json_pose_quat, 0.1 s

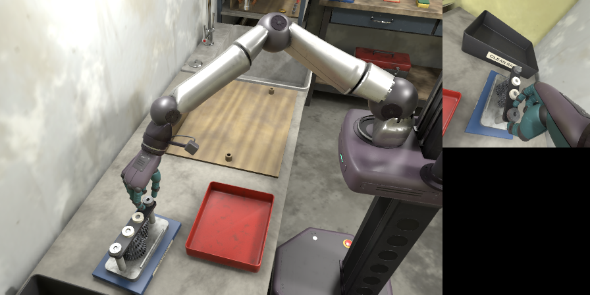R 643 295 990, 0 0 -100, 42 91 0, 19, tips 12 23 125, 18 69 125, 7 45 70, -10 41 62, -22 41 56. Base. Camera 357 810 1697, 13 -72 -68, -98 -20 1
{"arm": {"position": [0.643, 0.295, 0.990], "rotation": [0.001, 0.215, 0.977, 0.001], "gripper": 0.019, "thumb": [0.012, 0.023, 0.125], "index": [0.018, 0.069, 0.125], "middle": [0.007, 0.045, 0.070], "ring": [-0.010, 0.041, 0.062], "little": [-0.022, 0.041, 0.056]}, "base": [0.000, 0.000, 0.000]}

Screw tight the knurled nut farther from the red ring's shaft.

{"arm": {"position": [0.643, 0.294, 0.990], "gripper": 0.010, "thumb": [-0.003, 0.030, 0.125], "index": [0.032, 0.062, 0.125]}}
